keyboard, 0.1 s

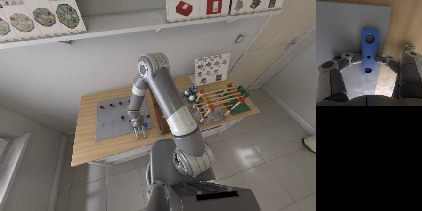R -166 909 361, 1 100 -2, 25 -3 -97, 28, tips 0 -28 157, 30 102 174, 0 24 159, -30 99 174. Base. Head -5 57. Camera 923, 0 84 54, 100 0 0

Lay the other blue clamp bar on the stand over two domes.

> r2 x15 middle 0 1 1
